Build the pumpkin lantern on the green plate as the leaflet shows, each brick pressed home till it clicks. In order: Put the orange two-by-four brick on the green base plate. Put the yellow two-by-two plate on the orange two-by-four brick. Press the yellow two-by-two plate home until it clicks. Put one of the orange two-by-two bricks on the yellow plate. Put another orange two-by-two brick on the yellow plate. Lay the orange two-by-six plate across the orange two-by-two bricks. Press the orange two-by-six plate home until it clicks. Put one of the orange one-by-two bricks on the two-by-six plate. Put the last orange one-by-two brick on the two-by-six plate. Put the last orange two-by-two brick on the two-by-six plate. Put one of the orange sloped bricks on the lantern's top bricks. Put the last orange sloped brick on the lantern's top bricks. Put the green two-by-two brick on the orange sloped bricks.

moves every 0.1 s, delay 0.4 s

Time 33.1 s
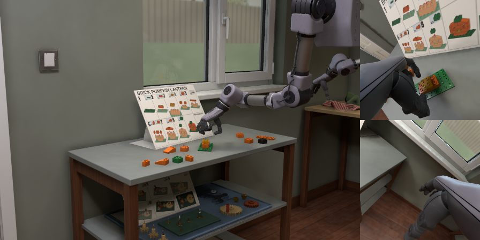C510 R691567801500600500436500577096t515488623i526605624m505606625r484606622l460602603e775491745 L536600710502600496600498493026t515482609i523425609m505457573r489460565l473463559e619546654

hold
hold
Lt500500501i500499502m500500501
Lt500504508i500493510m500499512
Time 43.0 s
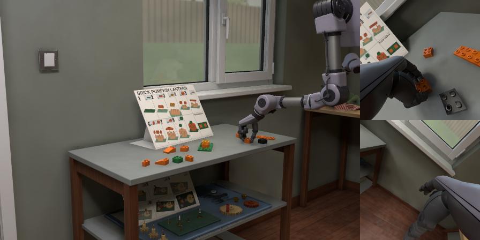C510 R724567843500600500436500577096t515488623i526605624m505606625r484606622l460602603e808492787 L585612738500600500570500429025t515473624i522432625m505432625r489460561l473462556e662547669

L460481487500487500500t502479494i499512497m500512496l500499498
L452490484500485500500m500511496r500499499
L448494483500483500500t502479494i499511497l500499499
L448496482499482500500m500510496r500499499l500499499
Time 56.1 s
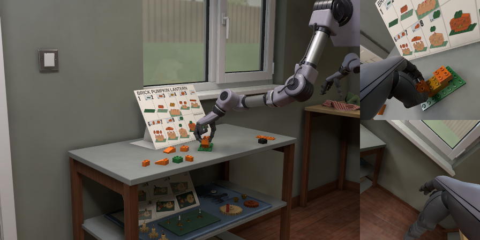C510 R724567843500600500436500577096t515488623i526605624m505606625r484606622l460602603e808492787 L530604706500600500598500481025t515474624i522433625m505434625r488457555l472460551e620540656

L505510499
L506512498
L507512498500500499500
hold
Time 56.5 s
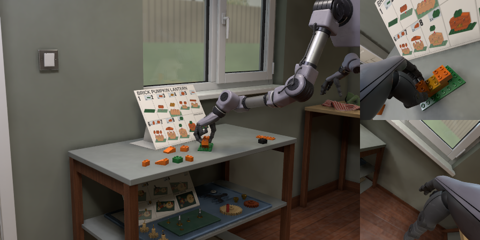C510 R724567843500600500436500577096t515488623i526605624m505606625r484606622l460602603e808492787 L530605706499600500598501481025t515474624i522433625m505434625r488457555l472460551e621540656

L506512498
L504512498
hold
L506512498
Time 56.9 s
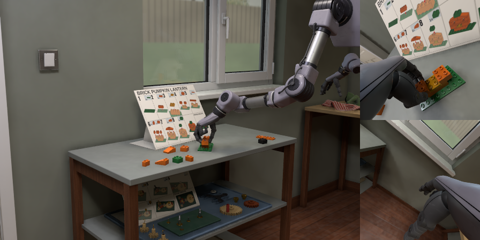C510 R724567843500600500436500577096t515488623i526605624m505606625r484606622l460602603e808492787 L530606706498600500598502481025t515473624i522433625m505434625r488457555l472460551e621540656

hold
hold
hold
L504508498
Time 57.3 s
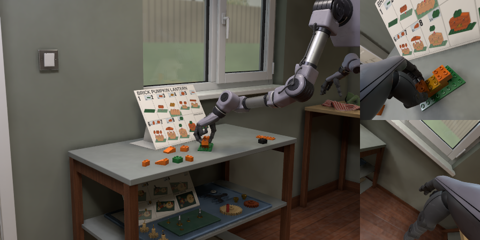C510 R724567843500600500436500577096t515488623i526605624m505606625r484606622l460602603e808492787 L530606706499600500598501481025t515474624i522434625m505434625r488457555l472460551e621540656

L502505499t504467487i499516495m500517493
L501503499t501488497i500506499m500506498
L501501499t500501500i500499500m500501500
L501501500m500499500
hold
L500501500t500500499i500499500m500499500
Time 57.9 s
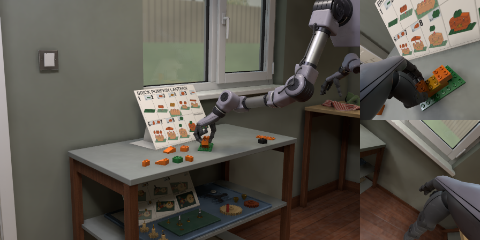C510 R724567843500600500436500577096t515488623i526605624m505606625r484606622l460602603e808492787 L530605706499600500598501481025t515474624i522433625m505434625r488457555l472460551e621540656

L500499500t500502500i500497500m500498500
L500491500t500506500i501493500m500493500r500501503l500501502
L501481501500501500500m500494500r500501505l501502505
L506474504500505500500t500502500i500497500m500497500r500501506l501502506
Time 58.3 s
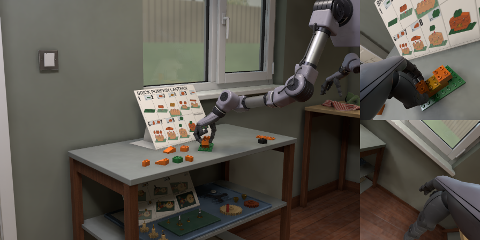C510 R724567843500600500436500577096t515488623i526605624m505606625r484606622l460602603e808491787 L530605706500600500598500481030t515476624i522432625m505432625r488457555l472460551e621540656

L512474508500509500500i500501500r500501506l500501505
L514480510500509500500r500501505l500500504
L513486509500508500500t500499500
L507493505r500501502
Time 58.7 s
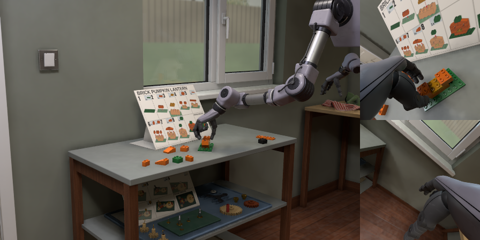C510 R724567843500600500436500577096t515488623i526605624m505606625r484606622l460602603e808491787 L530600706500600500598500480041t515481624i523425625m505426625r488458559l473462554e620539654

hold
hold
hold
Lt500503501i500495501m500505498
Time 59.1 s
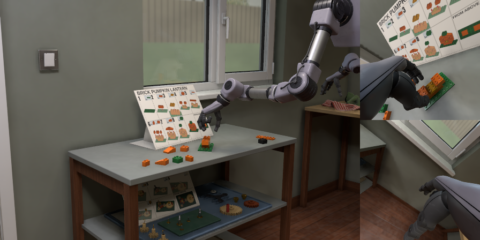C510 R724567843500600500436500577096t515488623i526605624m505606625r484606622l460602603e808491787 L536592710499600500595501468039t515481624i523426625m505426625r489459565l473462559e621538649

Lt500513502i501485503m500517487
Lt500523501i502476501m500529467
Lt500526498i502477498m500523459
Lt501518497i502486497m500510467
Lm500502486
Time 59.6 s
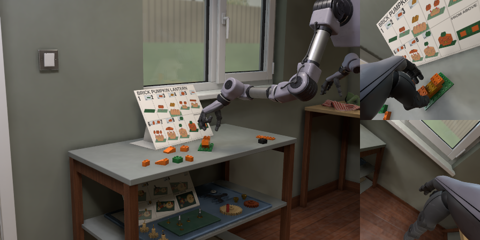C510 R724567843500600500436500577096t515488623i526605624m505606625r484606622l460602603e808491787 L536592710499600500595501468041t515483625i523423626m505430624r489460566l473462559e621538648

Lm500501494
Lm500500497
L501501501500501500500t500499500i500502500
L507503503500504500500t500495501i500505501
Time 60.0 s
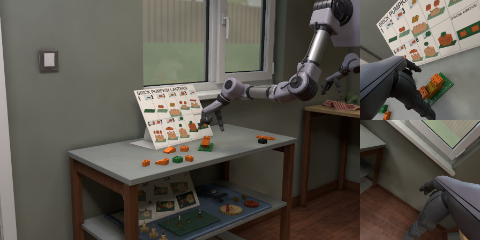C510 R724567843500600500436500577096t515488623i526605624m505606625r484606622l460602603e808491787 L536592710499600500595501468069t515510624i526397625m505456578r489460566l473462559e621538648

L514505506500508500500t499492501i499508500
L522506512500512500500t499490501i499509500
L528507518500516499500t500490500i499510499
L532507521500518499500t500490495i499509494
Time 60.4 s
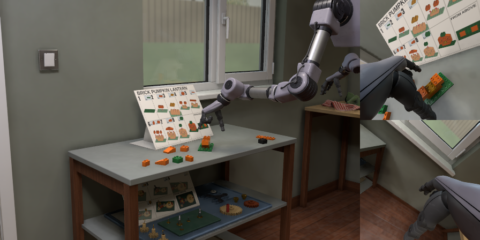C510 R724567843500600500436500577096t515488623i526605624m505606625r484606622l460602603e808492787 L536592710499600500594501466069t515511623i526398625m505457575r489460566l473462559e621538648

L531506521500519500500t500490490i499510490
L531505521500520500500t500490486i499509487
L529504520501520499500t501491488i500504493
L528504520501520499500t501496494i500504495
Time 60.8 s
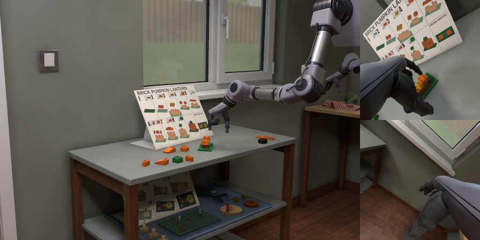C510 R724567843500600500436500577096t515488623i526605624m505606625r484606622l460602603e808492787 L546595716500600500586500449049t515498624i524411625m505457575r489460566l473462559e627540648

L528504520500519500500t500499500i500502499
L528504520500519500500t500493500i499509497m500500497r500500498l500500499
L528504520500520499500t500498499i500502499m500500499r500499500l500501500
L527504520500520499500t500494498i500504498m500500499r500500499l500500499
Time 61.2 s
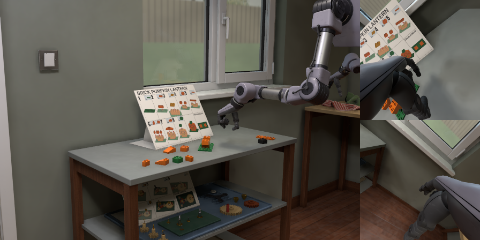C510 R724567843500600500436500577096t515488623i526605624m505606625r484606622l460602603e808492787 L560597725499600500567500426031t516485609i524421612m505457575r489460566l473462559e634542651

L527504520501519499500t499502499i500497500m500500501r500500501l500500501
L528504520501520499500m500500501
L527503520500520500500
L527503521500520500500t500502500
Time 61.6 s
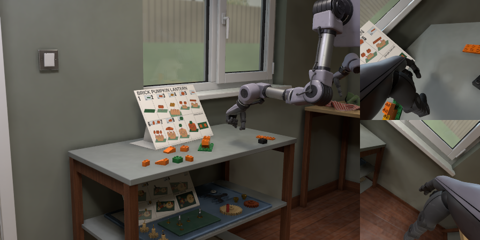C510 R724567843500600500436500577096t515488623i526605624m505606625r484606622l460602603e808492787 L572599734499600500542500409024t516481609i523427609m505457573r489460565l473463559e639545656

L528504521500519499500
L529505520500519499500
L529504521500519499500
L530504522500520500500
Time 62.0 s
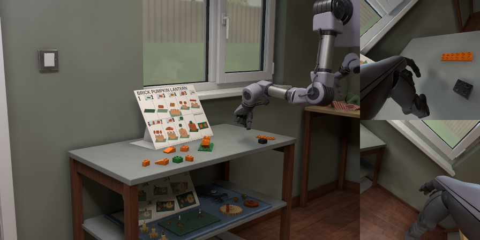C510 R724567843500600500436500577096t515488623i526605624m505606625r484606622l460602603e808492787 L584600743499600500514501401026t515482608i523425609m505457574r489460566l473462560e644547663

L529505523500520500500
L529506522500518499500
L528506521500517499500
L522507516500513500500
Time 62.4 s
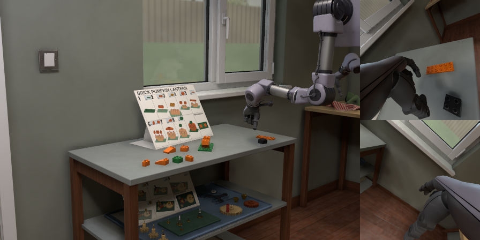C510 R724567843500600500436500577096t515488623i526605624m505606625r484606622l460602603e808492787 L597602752500600501485500401027t515483608i523425609m505457574r489460566l473462560e649548673

L515507511500509500500
L507504505
L502501502500501500500
hold
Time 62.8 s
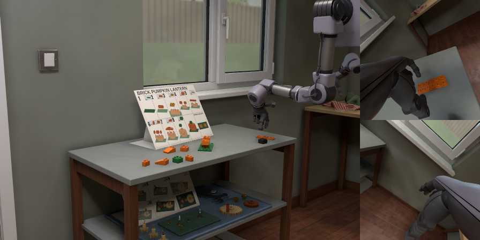C510 R724567843500600500436500577096t515488623i526605624m505606625r484606622l460602603e808492787 L609605761500600501459501409027t515483608i523425609m505457574r489460566l473462560e654548685

hold
L499509499
L499519499
L499522499
L500521500
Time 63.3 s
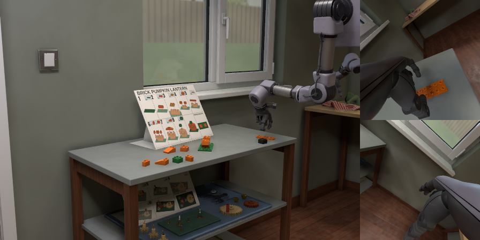C510 R724567843500600500436500577096t515488623i526605624m505606625r484606622l460602603e808492787 L612606763500600501454501411027t515483608i523425609m505457574r489460566l473462560e656547690

L500516500
L500510500
L500505500
hold
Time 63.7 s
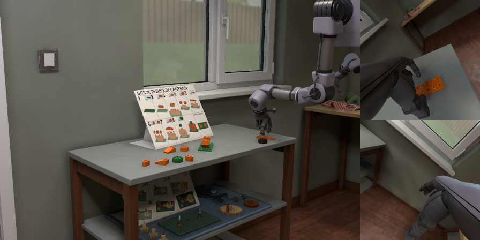C510 R724567843500600500436500577096t515488623i526605624m505606625r484606622l460602603e808492787 L611612763500600501454501411027t515483608i523425609m505457574r489460566l473462560e654547689

hold
Lt500495501i500503501
Lt500494501i499504501
hold
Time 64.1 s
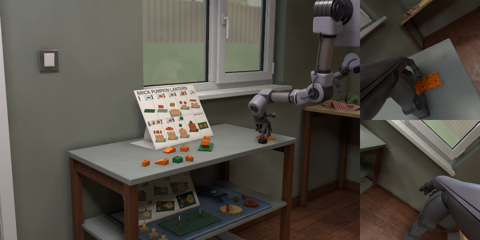C510 R724567843500600500436500577096t515488623i526605624m505606625r484606622l460602603e808492787 L611617763500600501454501411027t515483608i523425609m505457574r489460566l473462560e653547690

Lt500497500i499505500
Lt500498500i499505500
Lt500498500i499505500
Lt500498500i499504500
Lt500500501i500500501
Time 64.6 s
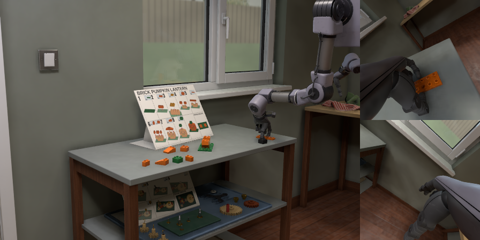C510 R724567843500600500436500577096t515488623i526605624m505606625r484606622l460602603e808492787 L611617763500600501454501411021t515478608i523429609m505457574r489460566l473462560e653547690

Lt501494499i500506498m500500499r500500499l500500499
Lt501486496i499513494m500500497r500500497l500500497
Lt502481493i498518490
Lm500500497r500500497l500500497
Lt503479493i499519490m500500497r500500497
Lm500500497l500500498
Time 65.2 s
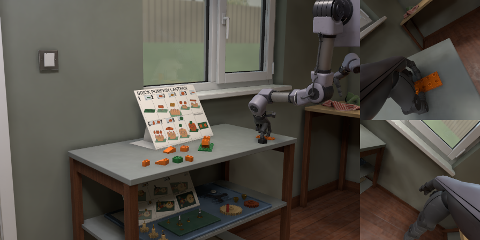C510 R724567843500600500436500577096t515488623i526605624m505606625r484606622l460602603e808492787 L611617763500600501454501411016t515476608i523434609m505457574r489460566l473462560e653547690

Lm500500497r500500497l500500498
Lt502480492m500500497l500500498
Lm500500497r500499497l500499498
L501499500
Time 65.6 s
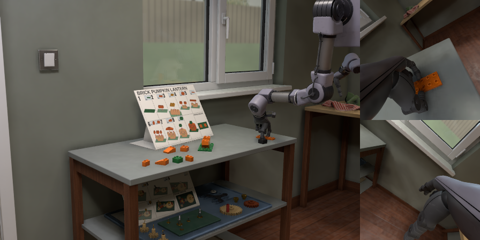C510 R724567843500600500436500577096t515488623i526605624m505606625r484606622l460602603e808492787 L611617763500600501454500411015t515475608i523434609m505456570r489460562l473462556e653547690

L501495500m500499498r500499498l500499498
L500488500
L500480500
L495479497500496499500t504480491m500499499r500498499l500499499
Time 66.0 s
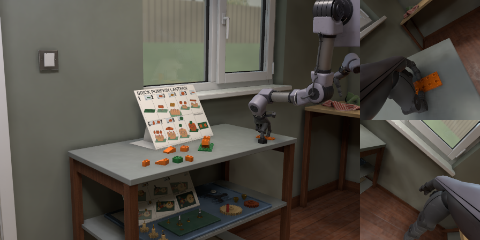C510 R724567843500600500436500577096t515488623i526605624m505606625r484606622l460602603e808492787 L611617763500600500454500411015t515475608i523434609m505456566r488460558l473462553e653547690

L486482491499489499500
L477486485499484499500
L474491483500482499500
L472494482500481499500
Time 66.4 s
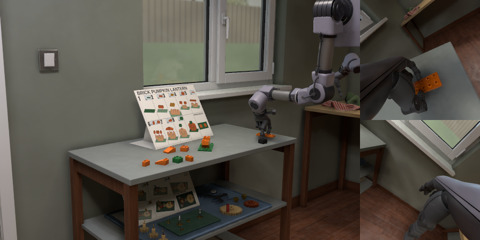C510 R724567843500600500436500577096t515488623i526605624m505606625r484606622l460602603e808491787 L611612763500600501454501411015t514475609i523435609m505455564r488459556l473461551e655547689

L473495483500482500500
L474496483500481500500
L474497483499481500500
L473496483499481500500
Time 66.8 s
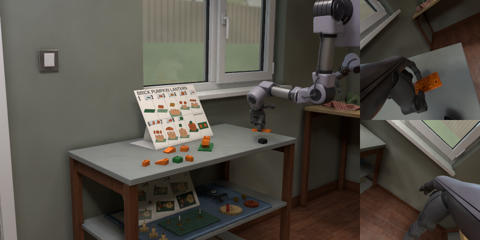C510 R724567843500600500436500577096t515488623i526605624m505606625r484606622l460602603e808491787 L603606757501600500474500403015t514475609i523435610m505455563r488457555l472460551e652548682

L474497484500481500500
L475497484500480500500
L476497484499481500500
L475498484499481500500
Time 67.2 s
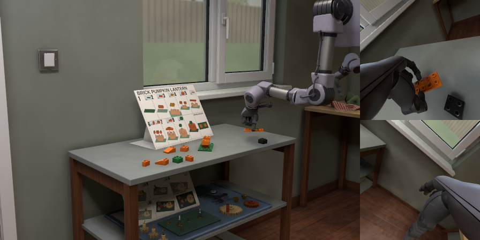C510 R724567843500600500436500577096t515488623i526605624m505606625r484606622l460602603e808491787 L591604750502600500502500400015t514475609i523435610m505455563r488457555l472460551e648548673

L475498484499480501500
L476498484499481501500
L476498485499481500500
L475498484499480500500
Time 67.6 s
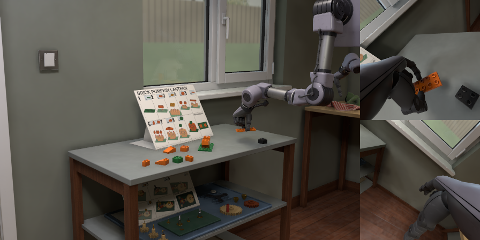C510 R724567843500600500436500577096t515488623i526605624m505606625r484606622l460602603e808491787 L580602743503600500531499405015t514475609i523435610m505455563r488457555l472460551e644547666

L475497485500481501500
L476498485499481501500
L476498485499481500500
L474498484499481500500
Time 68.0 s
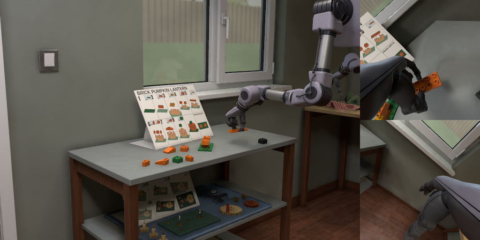C510 R724567843500600500436500577096t515488623i526605624m505606625r484606622l460602603e808491787 L569602736503600500557498418015t514475609i523435610m505455563r488457555l472460551e641546662

L474499483499481500500
L474498483499481500500
L474498483499480500500
L473499483498480501500t505480491i499520489
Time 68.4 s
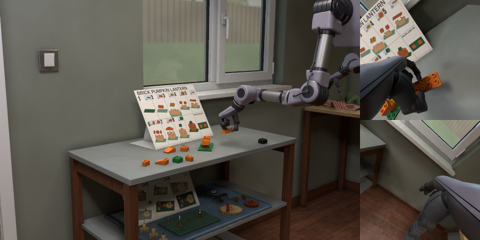C510 R724567843500600500436500577096t515488623i526605624m505606625r484606622l460602603e808492787 L559601729503600500578498438015t514475609i523435610m505455563r488457555l472460551e637545660

L472499483498481500500
L472500483499482500500
L472501482499482500500
L478503486499485500500
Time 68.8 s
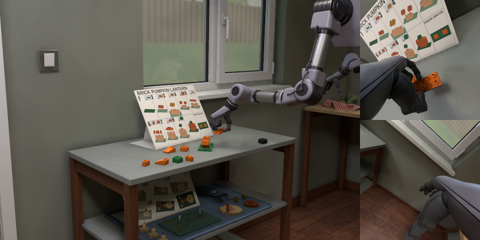C510 R724567843500600500436500577096t515488623i526605624m505606625r484606622l460602603e808492787 L547600722504600500593496463015t514475609i523435610m505455563r488457555l472460551e630544660

L485504491499489500500
L492504495499494500500
L497503497
hold
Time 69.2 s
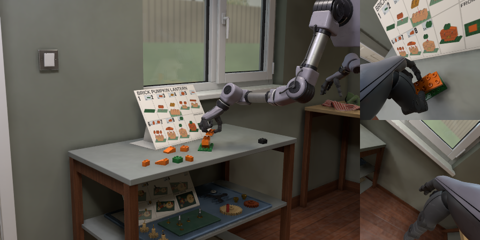C510 R724567843500600500436500577096t515488623i526605624m505606625r484606622l460602603e808492787 L535600714504600500599496490015t515475609i523435610m505455563r488457555l472460551e623542663

hold
hold
L500503500
L500506499500501500500
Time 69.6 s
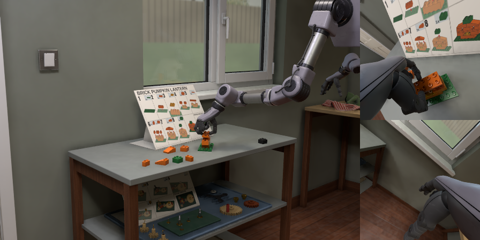C510 R724567843500600500436500577096t515488623i526605624m505606625r484606622l460602603e808492787 L531601711505600499600495501015t515475609i523435610m505455563r488457555l472460551e620541665

L500506500
L500505500
L500504500
L500503500
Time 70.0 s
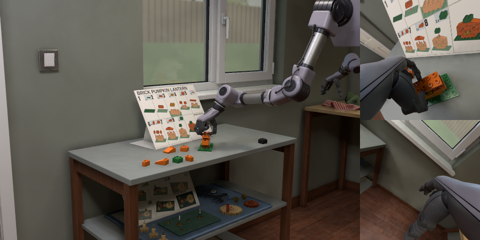C510 R724567843500600500436500577096t515488623i526605624m505606625r484606622l460602603e808492787 L531602711505600499600495501015t515475609i523435610m505455563r488457555l472460551e620541665

L500502500
L500502500
hold
L499501499
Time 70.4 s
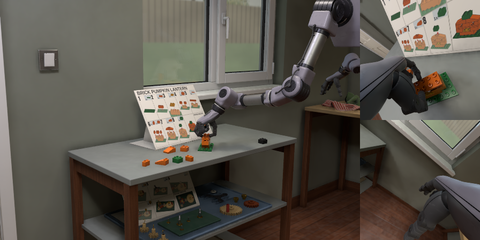C510 R724567843500600500436500577096t515488623i526605624m505606625r484606622l460602603e808492787 L531604711505600499600495500015t515475609i523435610m505455563r488457555l472460551e620542666

L500501499
L501501498
L502501499
L503501500
L502501502
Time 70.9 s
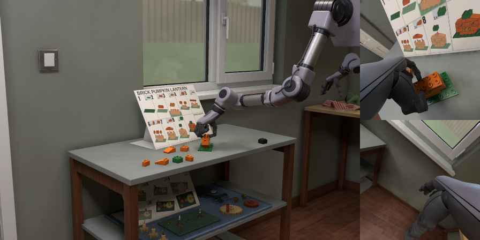C510 R724567843500600500436500577096t515488623i526605624m505606625r484606622l460602603e808492787 L530605711505600499600495500015t515475609i523435610m505455563r488457555l472460551e620542666

L500502502
L500503501
L500504499
hold
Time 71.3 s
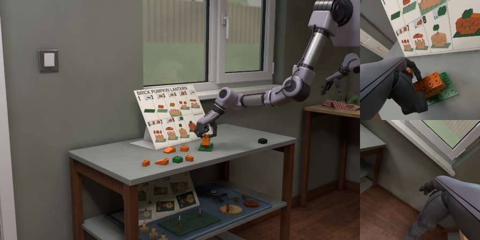C510 R724567843500600500436500577096t515488623i526605624m505606625r484606622l460602603e808492787 L531605711505600499600495500015t515475609i523435610m505455563r488457555l472460551e620542666

L501504499
hold
hold
L501503499t502489496i499510495
L500501499t500500501i500501500
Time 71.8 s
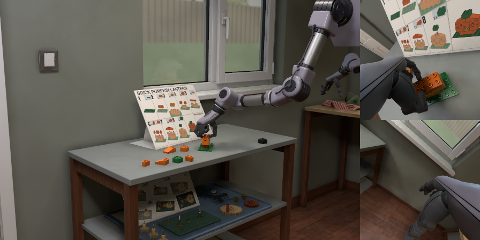C510 R724567843500600500436500577096t515488623i526605624m505606625r484606622l460602603e808492787 L531605711504600499600496500016t515475609i523435610m505455563r488457555l472460551e620542666

Lt500501500i500499500
hold
Lt500501500i500499500
Lt500502500i500499500
Lt500506501i501495500m500500501
L500499500t500509501i501490500m500501505r500502505l500501504
L500491500t500505500i500493500m500500506r500501505l501502505
L501482500500501500500t500500499i500497500m500500506r500501505l501502506
L507479499498504501500m500501505r500501505l500501505
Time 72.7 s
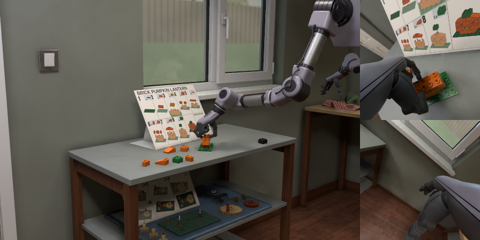C510 R724567843500600500436500577096t515488623i526605624m505606625r484606622l460602603e808492787 L531605711505600499600495500019t515478609i523433610m505455563r488457555l472460551e620542666

L515480498496507502500i500501500m500501504r500501505
L523485496496509503500t500499500m500501503r500501504
L524490495496509503500
L519495496497507502500
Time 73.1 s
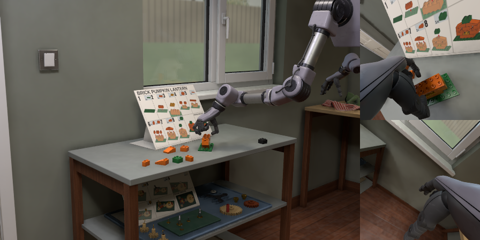C510 R724567843500600500436500577096t515488623i526605624m505606625r484606622l460602603e808491787 L531600711504600499600496499029t515483609i523425610m505455570r488458561l473463557e620541664

L513497498497505501500
L506499499
hold
hold
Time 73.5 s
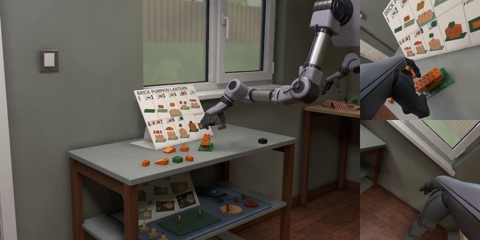C510 R724567843500600500436500577096t515488623i526605624m505606625r484606622l460602603e808491787 L540594709499600492599500487026t515482609i523426610m505457574r489460566l473462559e626542657

hold
Lt500501503i500497505m500500504
Lt500509511i501487513m500495523
Lt500520515i502476514m500472544
Lt500525510i502478508m500448543
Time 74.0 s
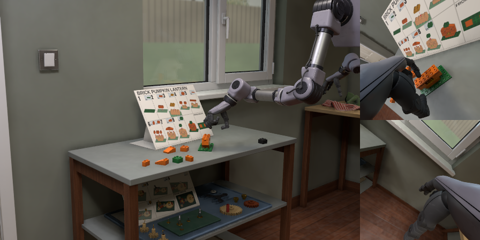C510 R724567843500600500436500577096t515488623i526605624m505606625r484606622l460602603e808492787 L542594709498600490599500484026t515482609i523426610m505457574r489460566l473462559e629542655

Lt500520503i501485501m500446524
Lm500468505
Lm500485500
hold
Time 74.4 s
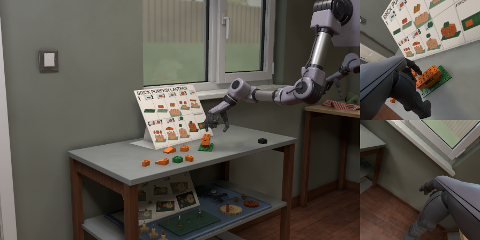C510 R724567843500600500436500577096t515488623i526605624m505606625r484606622l460602603e808492787 L542594709498600490599500484060t515497623i525404625m505441612r489460566l473462559e629542655

Lm500497500
hold
Lt500495501i500503501m500501500
L500501500499500500500i499505501m500504500
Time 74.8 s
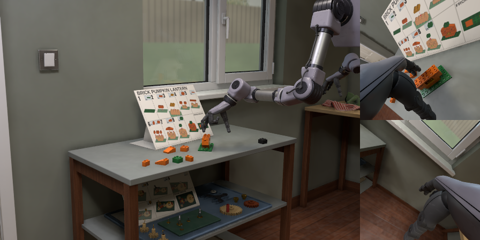C510 R724567843500600500436500577096t515488623i526605624m505606625r484606622l460602603e808492787 L542594709498600490599500484096t515512623i526395624m505395625r489460566l473462559e629542655

L500502501497500501500t500495501i499506501m500506500
L500503501496500501500t500494500i500505500m500508500
L500503501496500501500t500494500i500504500m500505500
L500504501497500500500i500504500m500505500
L500505500t500494501m500504500
L500505499t500500501m500502500
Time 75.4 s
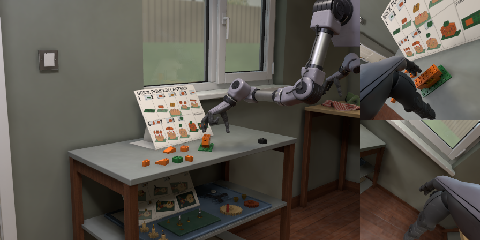C510 R724567843500600500436500577096t515488623i526605624m505606625r484606622l460602603e808492787 L542594709498599488599500484093t515507624i525400626m505398625r489460566l473462559e629543656

L500505499t500501500
L500505500
L500504501
L500504500
